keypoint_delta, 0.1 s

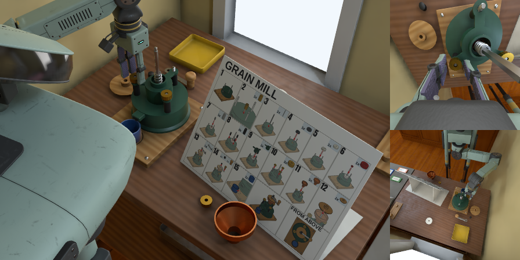R -162 854 1005, 0 100 0, 70 -1 -72, 38. Base. Camera 1004, 0 73 68, 100 1 0

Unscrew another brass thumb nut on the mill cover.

R500504499514500487485500517 B500500500
